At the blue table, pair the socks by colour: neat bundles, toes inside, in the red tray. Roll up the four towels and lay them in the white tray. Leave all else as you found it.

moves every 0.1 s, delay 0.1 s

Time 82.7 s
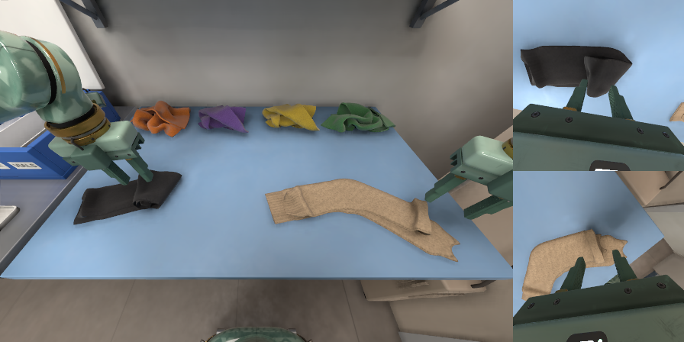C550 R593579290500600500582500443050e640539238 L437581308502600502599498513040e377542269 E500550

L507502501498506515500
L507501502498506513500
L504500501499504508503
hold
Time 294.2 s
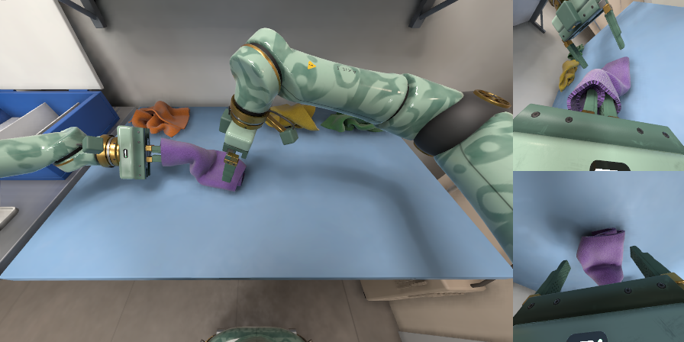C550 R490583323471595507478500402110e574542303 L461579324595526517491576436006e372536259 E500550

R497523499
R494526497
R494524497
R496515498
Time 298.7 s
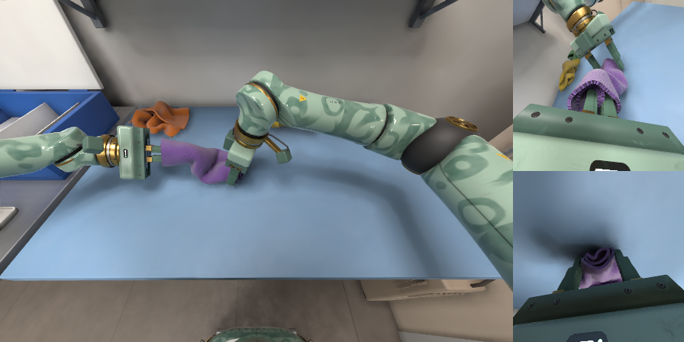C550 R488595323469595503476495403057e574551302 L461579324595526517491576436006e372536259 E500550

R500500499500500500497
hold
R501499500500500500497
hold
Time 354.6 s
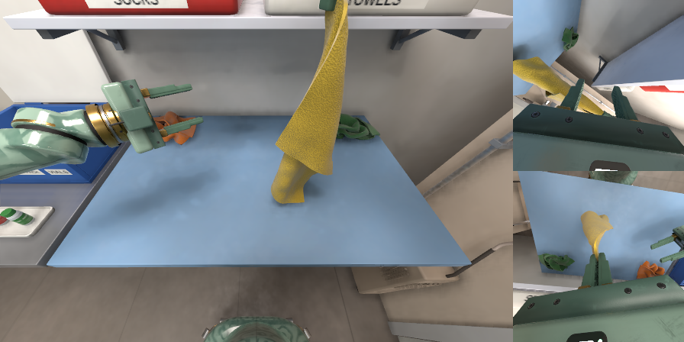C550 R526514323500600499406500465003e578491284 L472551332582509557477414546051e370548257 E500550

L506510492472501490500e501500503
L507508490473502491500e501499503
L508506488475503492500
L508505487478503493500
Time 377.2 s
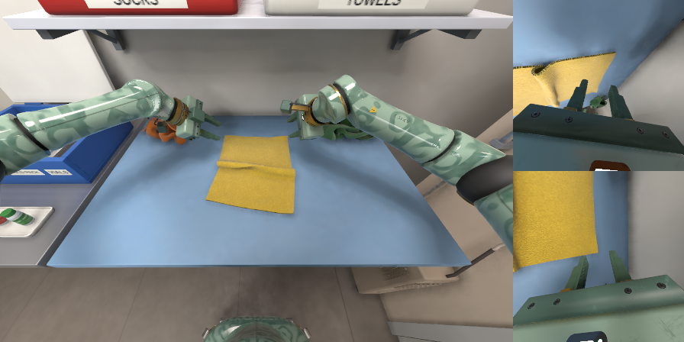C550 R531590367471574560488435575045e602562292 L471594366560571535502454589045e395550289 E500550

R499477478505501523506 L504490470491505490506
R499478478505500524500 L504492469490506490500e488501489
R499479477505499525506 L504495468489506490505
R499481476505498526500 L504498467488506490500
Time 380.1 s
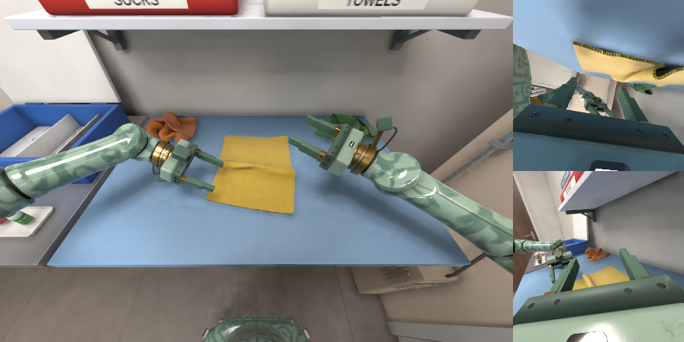C550 R527567336417489555556492583075e625581256 L476599323589544485516500599075e384564275 E500550

R498497504478498517500
R499499505476499518500
R499502506474499517500
R499504506472499517500e502491507
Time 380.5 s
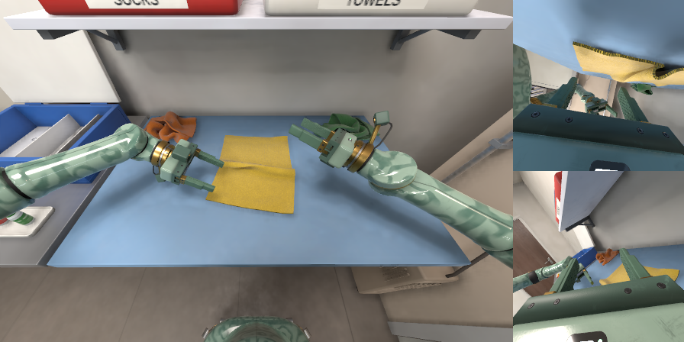C550 R526566338419487558550539578075e625580258 L476599323589544485516500599075e384564275 E500550

R500507507470500517500e501492506
R500512507468501516500e501492506
R499515505467501516500e501492506
R499518503466501515500e501492506
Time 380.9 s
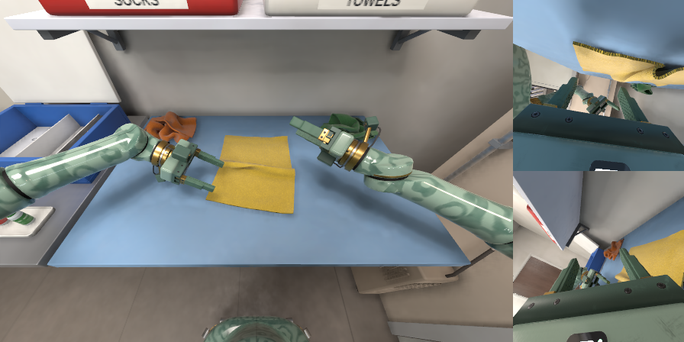C550 R526570341422495562536578551075e625576261 L476599323589544485516500599075e384564275 E500550

R499520502465501514500e501491506
R498522499465501513500
R497523496465501513500
R497524493464502512500e501491505
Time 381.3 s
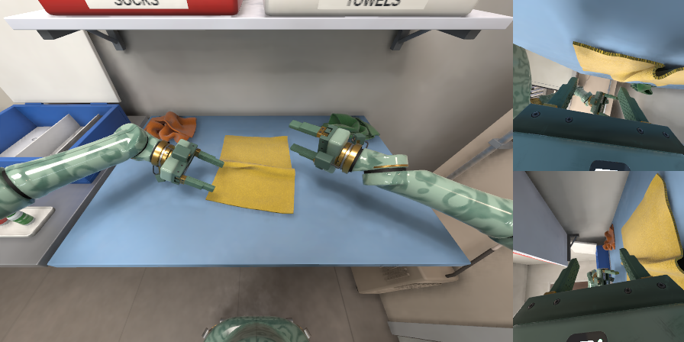C550 R526579341423512562518598504075e626573264 L476599323589544485516500599075e384564275 E500550

R497524490464501510500e501492504
R496523486465501509500e501491505
R496520483466501509500e502490504
R495518481467501509500e501491504
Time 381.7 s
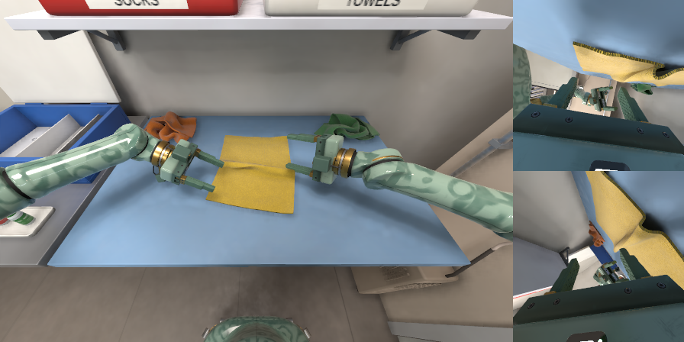C550 R524589337421530553502588453075e626569266 L476600323589544485516500599075e384564275 E500550

R495515480469500508500e501492504
R495513479470500507500e501492504
R495510478471500506500e501492503
R495506478473500506500e501493502
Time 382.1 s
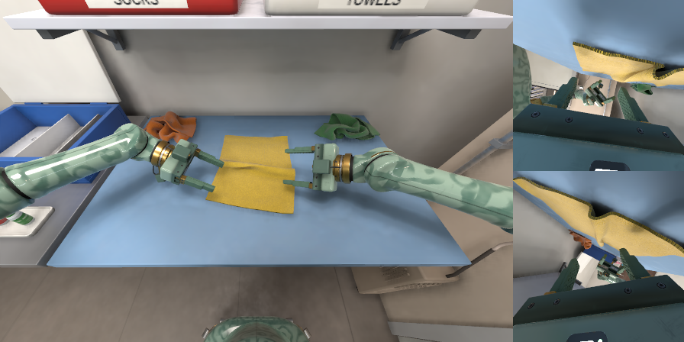C550 R522596328417542537493558419075e627565267 L476599323589544485516500599075e384564275 E500550

R496504479476500506500e501494502
R496502482478500505500e501495502
R496500484480500505500e500495502
R497499485483499505500e501495501
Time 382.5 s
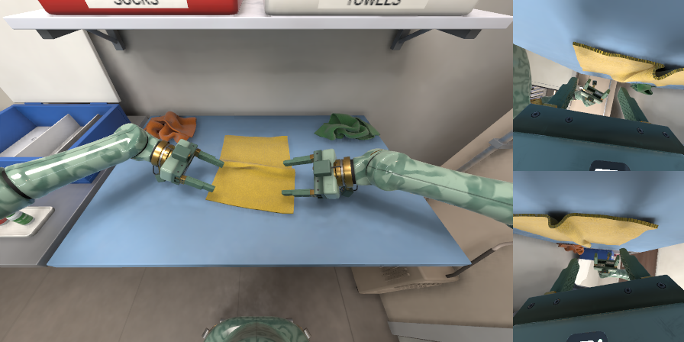C550 R521597320414546522489526404075e627563268 L476599323589544485516500599075e384564275 E500550

R498498487486499504500
R498498489488500503500
R498497492490500502500
R499498494493500502500
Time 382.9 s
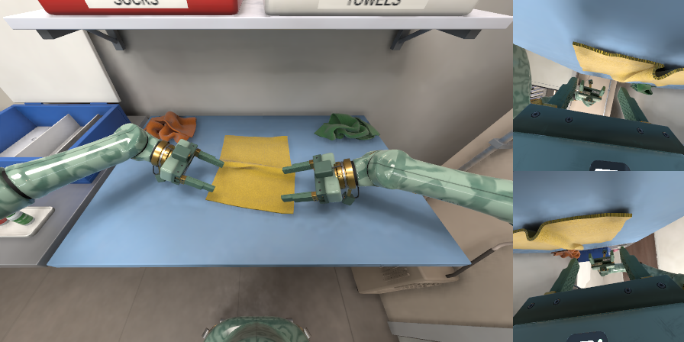C550 R520597315411544513488505401075e627561268 L476599323589544485516500599075e384564275 E500550

R499499497
R500500498499500500500
hold
hold
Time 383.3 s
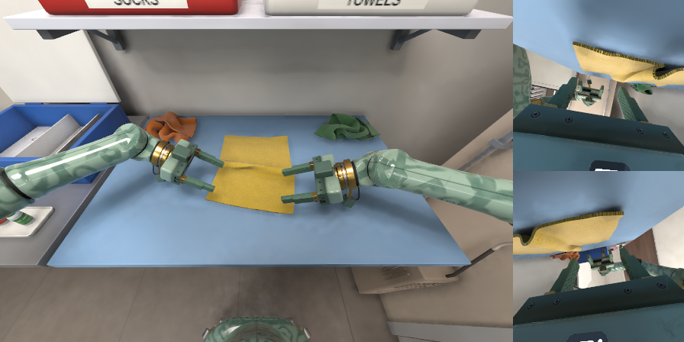C550 R520597314411544511488500401075e627562268 L476599323589544485516500599075e384564275 E500550

R499507500 L501506499e502508499
R498515500 L501512499500501500500e504514498
R498519500 L501515499
R498519500 L501514499500501500500
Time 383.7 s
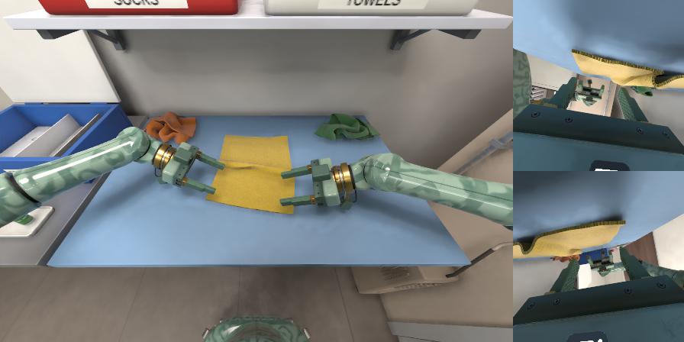C550 R519600314411544510488500401075e627563268 L476602323589544485517500599075e385567275 E500550

R498519499e496508502 L501514498500501500500
R499518500e496507502 L500514499
R499511500500499500500 L500509499
hold
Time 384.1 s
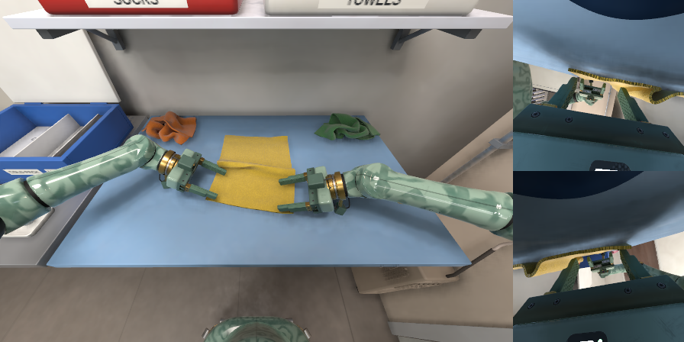C550 R518608314411544511488500401075e625567269 L476608323588544484518500598075e386570275 E500550

hold
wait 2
R500501500 L500500500
L500501500
R500502499
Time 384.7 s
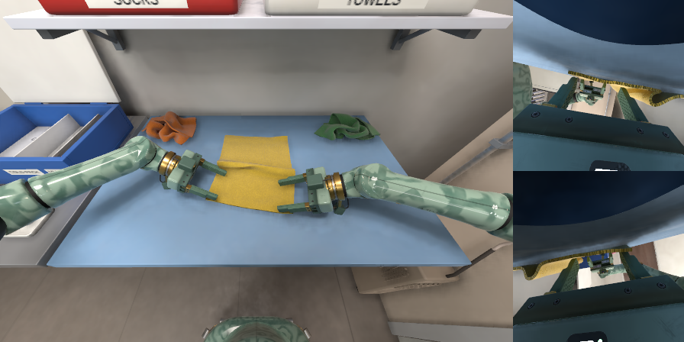C550 R518609315411544510489500401075e625568269 L476609323588544484518500598075e386570275 E500550

R500501500500500500490 L501501500500501500490
R501501502 L501501502
R501501504500500500490 L501500504500500500490
R501501506 L501500505
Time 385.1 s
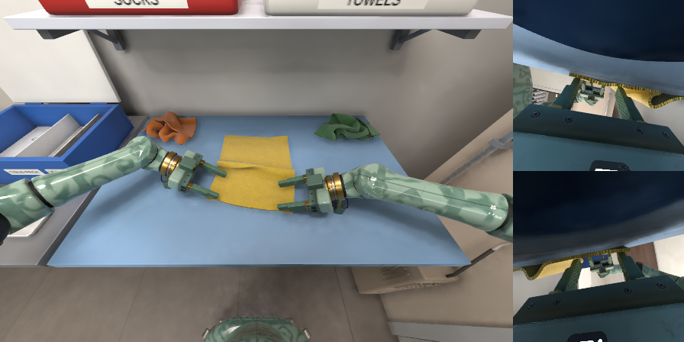C550 R518609315411544510489500401065e625568269 L477610323588544483519500598065e387571275 E500550

R501501506500500500490 L501501506500500500490
R501501506 L501501506
R501501506501501499490 L501501506500500500490
R501502507 L501501506
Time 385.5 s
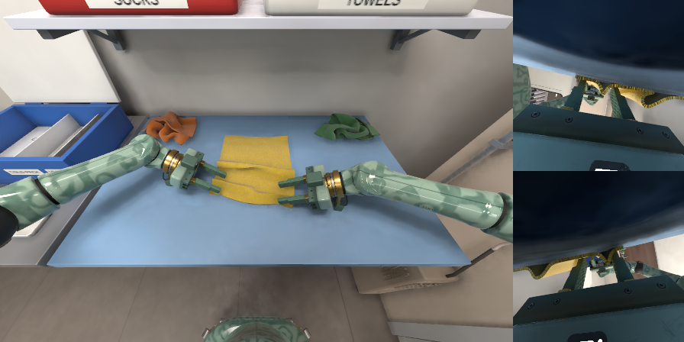C550 R519609317410543509489500401045e624569270 L477610326588544483519500598045e389571277 E500550

R501501507500500499490 L501501505500500500490
R501501506 L501501506
R501502506500500500490 L501501506500500500490
R501502507500500500490 L501501506500499500490
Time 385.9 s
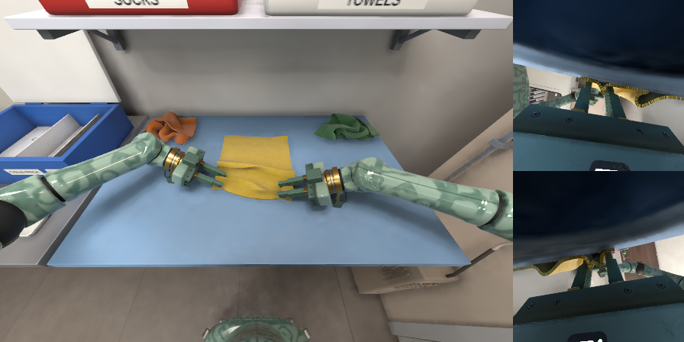C550 R519609320411544510489500401025e623569271 L477610328588543483519500598025e391572279 E500550

R501501507500500499492 L501501506501499501492
R501502505500500499492 L501502505501500501492
hold
R501501501
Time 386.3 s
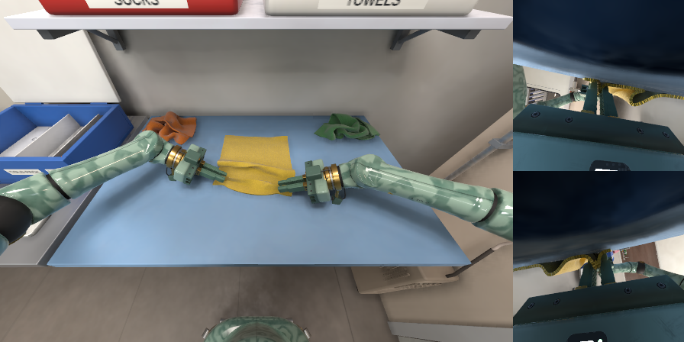C550 R519609322410543510489500401009e622570272 L478610330589543483519500598007e392572280 E500550

hold
hold
hold
R501500500500501500521 L500500500500500501523
R501498500500501500540 L500498500500500501540
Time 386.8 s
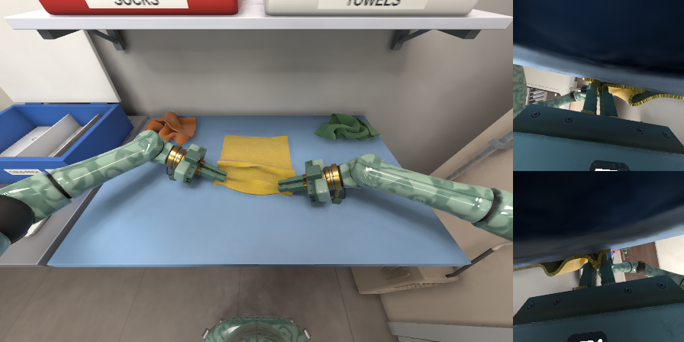C550 R519609322410543510489500401014e622570272 L478610331589543483519500598008e392572280 E500550

R500494499500500499526 L500494498500500500534e499502497
R500489498500500499529 L500489497500500500531e498503496
R500487497 L499487497
R500488497 L500488497
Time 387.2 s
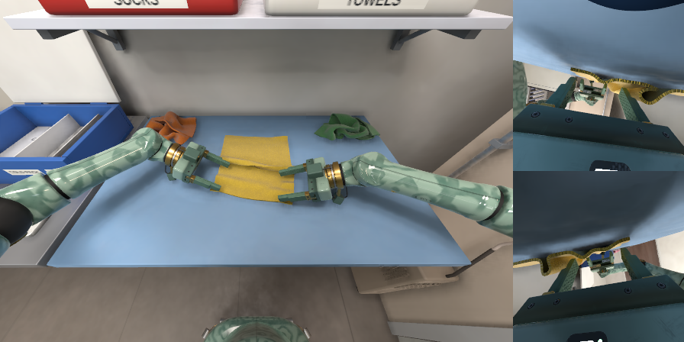C550 R519606322411544510488500401078e623568272 L478607330588544483519500598078e392572279 E500550

R500493498 L500492498
hold
hold
R500499500
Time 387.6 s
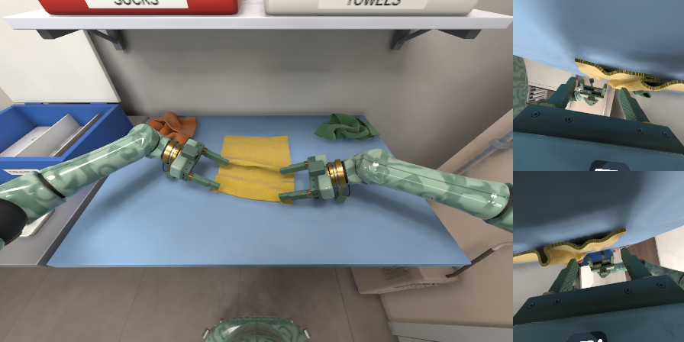C550 R519604321411544510488500401078e624566271 L478605329588544483519500598078e391571279 E500550

hold
R500500500500500500497 L500500500500500500497
R500504500500500500497 L502504501
R500509501 L503508502500501500500
R501511502 L503511502500502500500
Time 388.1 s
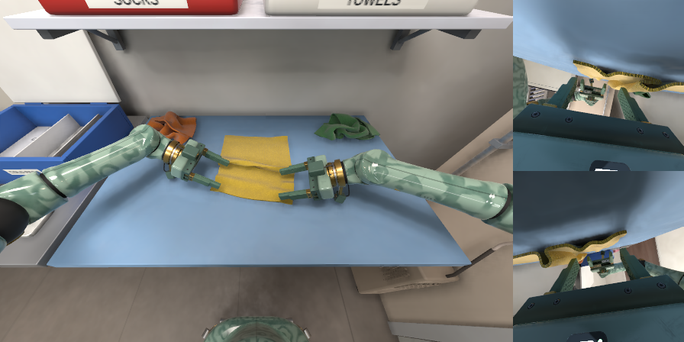C550 R519605322411544510488500401075e623566271 L478606330588544483519500598075e391572279 E500550

R502511502 L503510502500502500500
R501507501 L502506501
hold
R500500500501500500497
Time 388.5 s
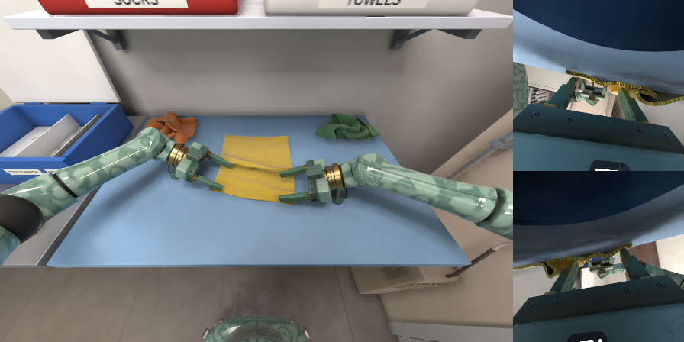C550 R520609322411544510489500401075e622569271 L479609331588543481521500598075e394574280 E500550

hold
R500500500500500500500 L500500500
hold
R500499499
L500499499500501500497
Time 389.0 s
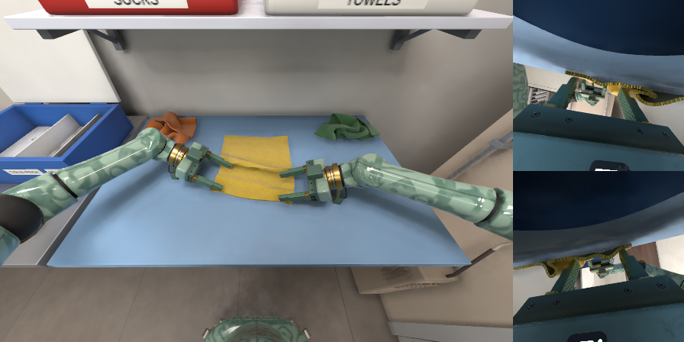C550 R520609323411544510489500401072e622569271 L479609331588544481521500598075e394574281 E500550

R500499499500500500503
R500500500 L500500500
hold
R500500500500500500497
